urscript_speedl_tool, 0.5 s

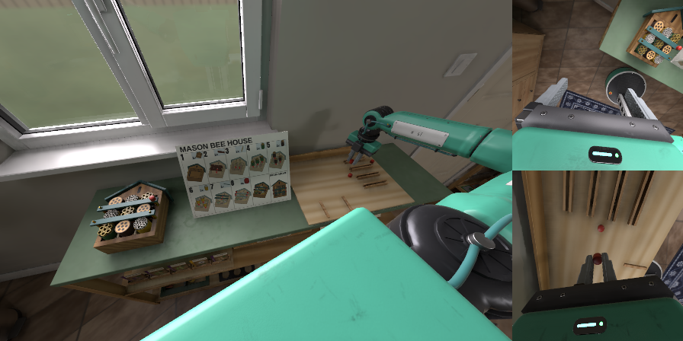R 425 528 538, 0 100 1, 56 1 -83, 16. L -653 212 65, 0 100 0, 88 0 48, 110. Base. Head -28 48. Camera 656, 0 74 67, 100 0 0

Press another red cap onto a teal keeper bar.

speedl(in_tool([-0.178, -0.052, -0.117, 0.00, 0.00, 0.00]), a=5) # right
rq_move(255) # right
speedl(in_tool([0.000, 0.000, 0.000, 0.00, 0.00, 0.00]), a=5) # left
rq_move(0) # left
set_base([0.000, 0.000, 0.000])
set_head([0.00, 0.00])
